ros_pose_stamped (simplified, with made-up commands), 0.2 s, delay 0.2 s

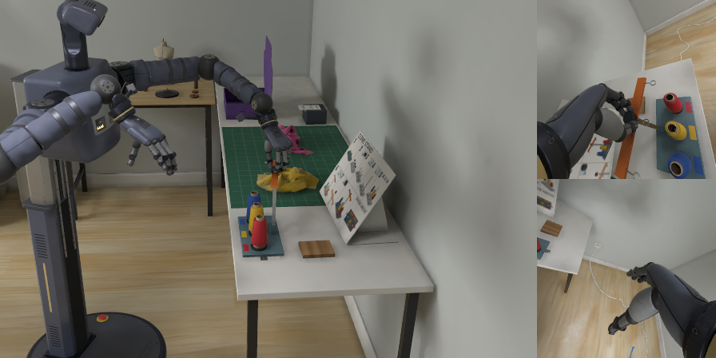R 440 -321 1248, 0 0 -100, 100 0 0, 96, tips 15 -12 123, 21 106 124, 4 106 125, -13 107 122, -28 104 102. L 639 200 1047, 0 0 -100, -78 63 0, 18, tips 20 -29 124, 24 -62 125, 4 -62 125, -10 -43 55, -22 -42 50. Base. Camera 1103 -1666 1903, -23 88 -42, 96 26 2
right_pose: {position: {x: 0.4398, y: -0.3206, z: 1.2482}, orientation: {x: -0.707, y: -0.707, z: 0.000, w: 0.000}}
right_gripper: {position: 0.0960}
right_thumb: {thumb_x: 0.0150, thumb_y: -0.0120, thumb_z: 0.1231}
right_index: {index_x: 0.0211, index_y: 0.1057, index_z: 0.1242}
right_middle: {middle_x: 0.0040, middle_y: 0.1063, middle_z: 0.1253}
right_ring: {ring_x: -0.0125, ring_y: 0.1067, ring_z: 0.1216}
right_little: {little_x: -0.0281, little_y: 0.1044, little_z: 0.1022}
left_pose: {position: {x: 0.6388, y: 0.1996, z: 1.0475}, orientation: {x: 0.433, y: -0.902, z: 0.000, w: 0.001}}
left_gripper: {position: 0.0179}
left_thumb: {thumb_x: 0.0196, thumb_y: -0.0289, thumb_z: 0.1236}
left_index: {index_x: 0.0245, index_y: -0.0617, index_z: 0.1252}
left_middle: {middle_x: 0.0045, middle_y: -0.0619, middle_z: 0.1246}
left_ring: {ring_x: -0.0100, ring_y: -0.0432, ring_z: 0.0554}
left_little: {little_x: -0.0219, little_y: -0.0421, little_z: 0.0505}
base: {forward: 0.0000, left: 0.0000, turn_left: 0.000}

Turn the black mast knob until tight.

right_pose: {position: {x: 0.4395, y: -0.3211, z: 1.2484}, orientation: {x: -0.707, y: -0.707, z: 0.000, w: 0.000}}
left_pose: {position: {x: 0.6375, y: 0.1990, z: 1.0479}, orientation: {x: 0.355, y: -0.935, z: 0.001, w: 0.002}}
left_gripper: {position: 0.0022}
left_thumb: {thumb_x: 0.0096, thumb_y: -0.0529, thumb_z: 0.1146}
left_index: {index_x: 0.0213, index_y: -0.0481, index_z: 0.1198}
left_middle: {middle_x: 0.0053, middle_y: -0.0507, middle_z: 0.1195}
left_ring: {ring_x: -0.0101, ring_y: -0.0435, ring_z: 0.0552}
left_little: {little_x: -0.0215, little_y: -0.0421, little_z: 0.0505}
